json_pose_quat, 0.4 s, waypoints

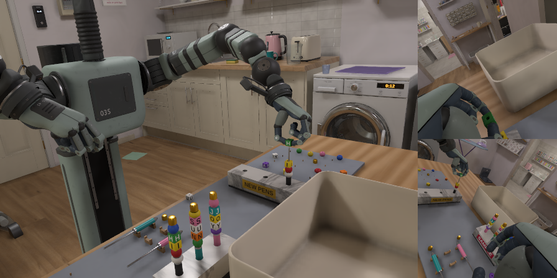R 470 -274 221, -14 32 -94, 91 41 0, 16, tips 14 19 90, 14 59 92, 5 36 63, -8 34 55. L 667 95 150, 6 -42 -91, -100 -8 -3, 4, tips 15 -27 90, 15 -49 92, 5 -37 53, -8 -36 47. Base. Camera 1002 -510 410, -66 68 -32, 74 67 -8
{"right": {"position": [0.470, -0.274, 0.221], "rotation": [0.148, -0.534, -0.827, -0.097], "gripper": 0.016, "thumb": [0.014, 0.019, 0.090], "index": [0.014, 0.059, 0.092], "middle": [0.005, 0.036, 0.063], "ring": [-0.008, 0.034, 0.055]}, "left": {"position": [0.667, 0.095, 0.150], "rotation": [0.135, 0.713, -0.666, 0.171], "gripper": 0.004, "thumb": [0.015, -0.027, 0.090], "index": [0.015, -0.049, 0.092], "middle": [0.005, -0.037, 0.053], "ring": [-0.008, -0.036, 0.047]}, "base": [0.000, 0.000, 0.000]}

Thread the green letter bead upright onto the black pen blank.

{"right": {"position": [0.470, -0.273, 0.221]}, "left": {"position": [0.667, 0.093, 0.124], "rotation": [0.133, 0.720, -0.660, 0.168], "gripper": 0.000, "thumb": [0.015, -0.033, 0.088], "index": [0.016, -0.044, 0.089]}}
